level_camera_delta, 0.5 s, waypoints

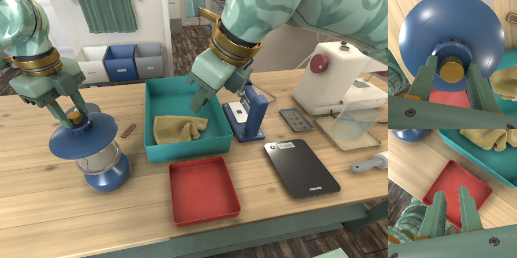R 11 219 287, -33 92 21, 54 0 84, 18. L -284 287 321, 0 100 0, 36 0 93, 38. Base. Head -14 46. Camera 553, 0 72 70, 100 0 0

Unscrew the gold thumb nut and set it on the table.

R500500500500499500500 L500500500500626500500 B500500500
